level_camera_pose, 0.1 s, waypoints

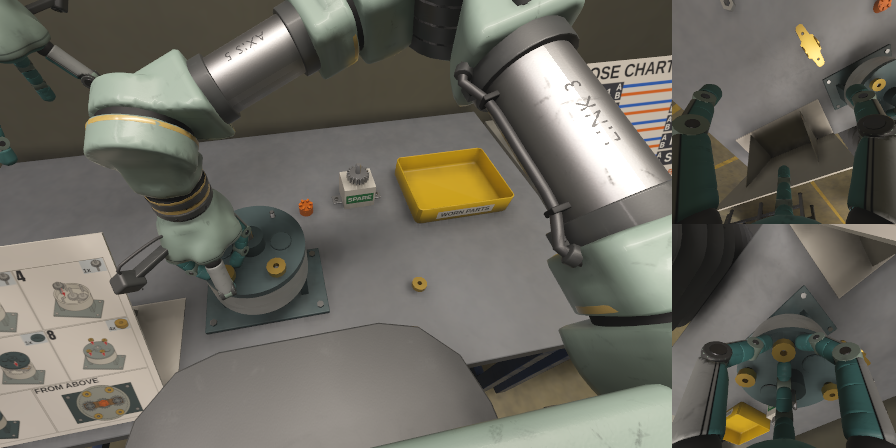R -156 405 228, 0 100 0, -47 0 88, 30, tips 0 -23 145, 20 12 146, -19 12 146. L -378 267 391, 0 100 0, 98 0 18, 142, tips 0 82 147, 71 -41 147, -71 -41 147. Camera 575, 0 79 61, 100 0 0
R461601307500600500453500588030t500500500i500500500m500500500 L406567348500600500598500518142t500500500i500500500m500500500

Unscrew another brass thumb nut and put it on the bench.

R461601307500600500496500600032t500499501i501501501m499501500
